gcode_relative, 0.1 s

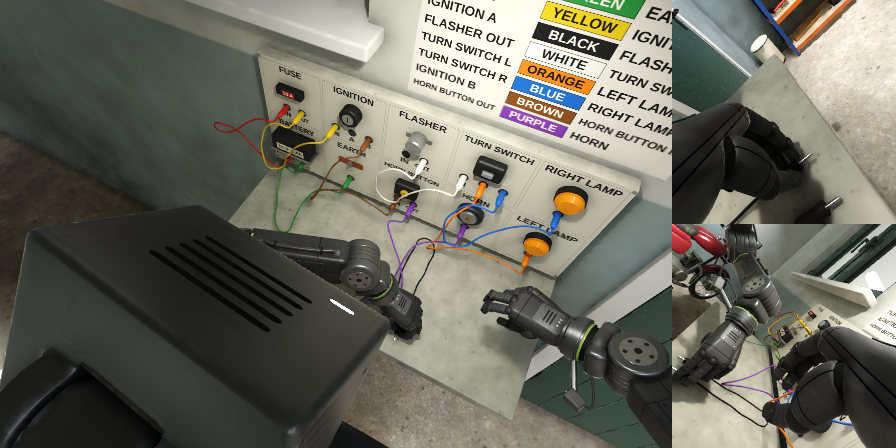R 440 -182 173, 20 46 -86, 13 86 49, 21, tips 12 22 104, 20 56 105, 5 56 105, -8 34 56, -18 32 50. L 396 -45 18, 0 0 -100, -4 100 0, 7, tips 12 -30 105, 20 -49 105, 5 -50 105, -9 -34 53, -18 -33 48. Base. Camera 81 -81 868, 47 27 -84, 48 -88 -1

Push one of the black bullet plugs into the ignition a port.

T1 G91 G1 X-2.0 Y4.5 Z1.1 A0.0 B0.0 C0.5 S21.2
T2 G91 G1 X0.6 Y-0.5 Z9.7 A-0.3 B-3.1 C-2.1 S0.0
